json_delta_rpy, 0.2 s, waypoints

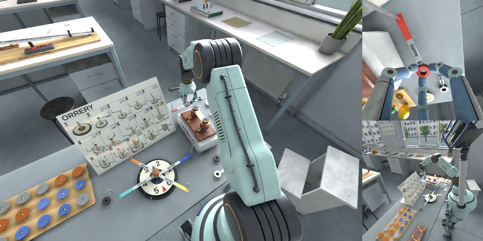R 554 -219 904, -6 -1 -100, 63 -78 -3, 24, tips 0 -19 146, 19 11 146, -17 9 146. Base. Camera 34 168 1541, 52 -35 -78, -55 -84 0

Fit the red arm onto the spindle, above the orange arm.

{"arm": {"position": {"x": -0.3, "y": 0.2, "z": 5.3}, "grip": 0.06, "thumb": {"thumb_x": 0.0, "thumb_y": 17.0, "thumb_z": -8.8}, "index": {"index_x": -23.2, "index_y": -13.8, "index_z": -14.0}, "middle": {"middle_x": 22.6, "middle_y": -12.1, "middle_z": -13.8}}, "base": {"forward": -0.1, "left": 0.0, "turn_left": 0.0}}
